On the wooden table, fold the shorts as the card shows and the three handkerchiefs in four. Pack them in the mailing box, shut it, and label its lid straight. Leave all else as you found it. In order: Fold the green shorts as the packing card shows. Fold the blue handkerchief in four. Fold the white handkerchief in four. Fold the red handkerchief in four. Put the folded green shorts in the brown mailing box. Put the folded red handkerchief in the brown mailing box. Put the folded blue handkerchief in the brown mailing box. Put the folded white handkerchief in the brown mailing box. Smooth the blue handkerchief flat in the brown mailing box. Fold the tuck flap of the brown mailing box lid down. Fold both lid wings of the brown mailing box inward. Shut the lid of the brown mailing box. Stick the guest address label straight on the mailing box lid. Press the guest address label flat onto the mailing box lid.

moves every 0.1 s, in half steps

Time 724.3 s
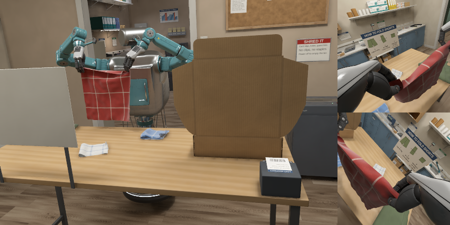C515 R366540664503599513491513401000t516543622i521557624m504555624e318523724 L435540647462590523541494591000t516457622i521443624m504443624e524535671

hold
hold
hold
hold
hold
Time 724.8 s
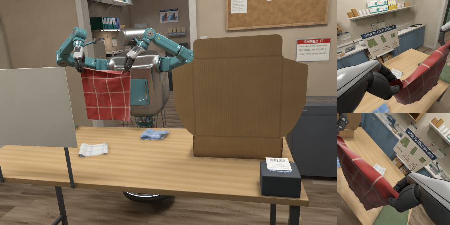C515 R366540664503599513491513401000t516543622i521557624m504555624e318523724 L435540647462590523541494591000t516457622i521443624m504443624e524535671

hold
hold
hold
hold
hold
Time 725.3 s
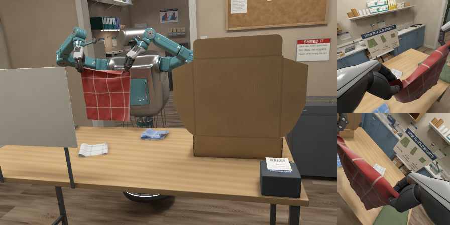C515 R366540664503599513491513401000t516543622i521557624m504555624e318523724 L435540647462590523541494591000t516457622i521443624m504443624e524535671

L500500500501492504500
L502500502501484508500
L502500502501482508500
L502500502501482508500
L500502502504482510500
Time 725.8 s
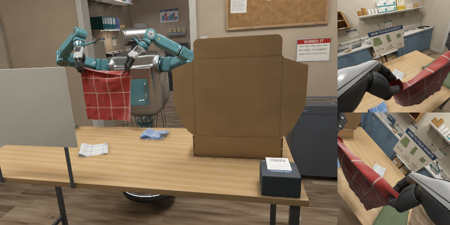C515 R366540664503599513491513401000t516543622i521557624m504555624e318523724 L435540647455588519531496595000t516457622i521443624m504443624e526535672

L502502500504480510500
L502500502501480508500
L502500502501482508500
L502500502501482508500
L502502502501482508500
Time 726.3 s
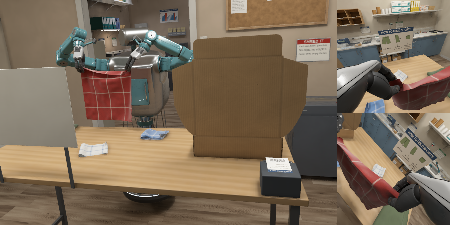C515 R366540664503599513491513401000t516543622i521557624m504555624e318523724 L435540647445583511513496599000t516457622i521443624m504443624e529536673

L500502502501482508500
L500500502504482510500
L500500502504480510500
L502500502501480508500
L502502502501482508500
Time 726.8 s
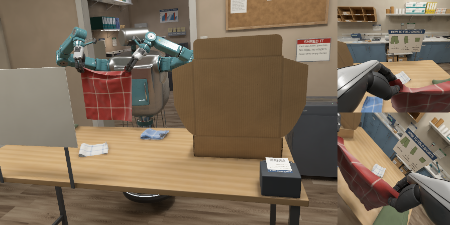C515 R366540664503599513491513401000t516543622i521557624m504555624e318523724 L435540647437578502496494600000t516457622i521443624m504443624e529536673

L500502500501482508500
L500502502501482508500
L500500502501482508500
L500500502501488506500
hold
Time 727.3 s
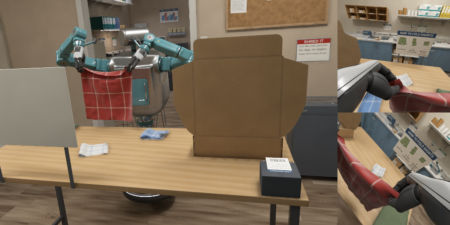C515 R366540664503599513491513401000t516543622i521557624m504555624e318523724 L435540647432573493481492598000t516457622i521443624m504443624e529536673

hold
hold
hold
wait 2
R509512507 L511512506502500500500
R520526513 L520526511504500499500
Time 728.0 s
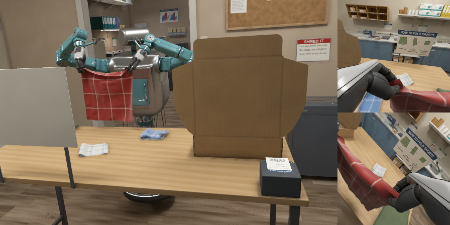C515 R367541665503599513491513401000t516543622i521557624m504555624e318524724 L436542648432573493481491598000t516457622i521443624m504443624e529536673

R525532516 L525532514506500499500
R525532514 L525532514
R523532515 L525530514504500497500e530508519
R523530515 L523530515506500497500e530506519
R513526508 L513526508
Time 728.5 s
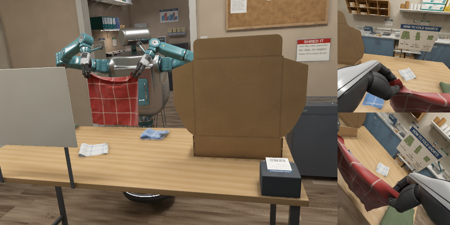C515 R373549668503599513491513401000t516543622i521557624m504555624e317527723 L442549651433574496481488597000t516457622i521443624m504443624e537540678

R504524499 L504524499
R499522496 L499522496
R499522496 L499520496
R499520496 L499520496
R497520494 L499520494
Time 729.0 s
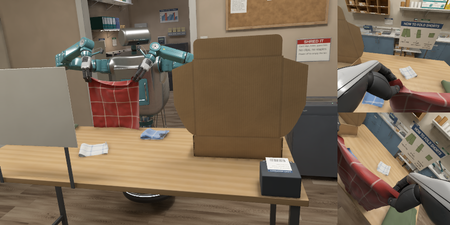C515 R374555668503599513491513401000t516543622i521557624m504555624e317530723 L443555651433574497481487597000t516457622i521443624m504443624e538542679

R492516491502500500500 L492516489
R486510486504500499500 L485510484502500500500
R481506481 L481508483504500499500
R481508481502500500500 L481508483
R483508481502500500500 L483506483502500500500
